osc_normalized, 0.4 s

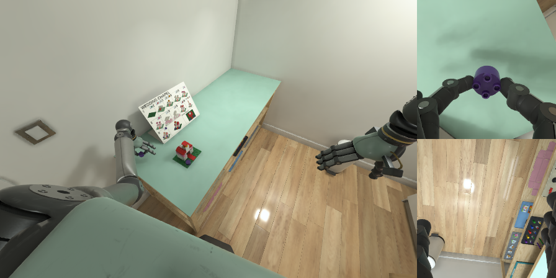R 492 -316 399, 0 0 -100, 0 100 0, 126, tips 0 -75 145, 23 74 147, 0 74 147, -23 74 147. L 465 613 66, 0 0 -100, -58 82 1, 25, tips 0 22 144, 23 -82 143, 0 -20 146, -23 -83 143. Base. Head 20 49. Camera 129 28 800, 62 22 -76, 34 -94 0

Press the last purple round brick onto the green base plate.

[-0.003, -0.002, 0.000, 0.000, 0.000, 0.000, -1.00, 0.000, 0.000, 0.000, 0.000, 0.000, 0.000, 0.000, 0.000, 0.000, 0.000, 0.000, 0.000, -0.306, -0.432, 0.126, 0.062, -0.101, 0.320, 0.84, 0.000, 0.000, 0.000, 0.000, 0.015, 0.007, 0.000, 0.000, 0.000, 0.000, 0.023, 0.015, 0.000, 0.000, 0.000, 0.000, 0.000]
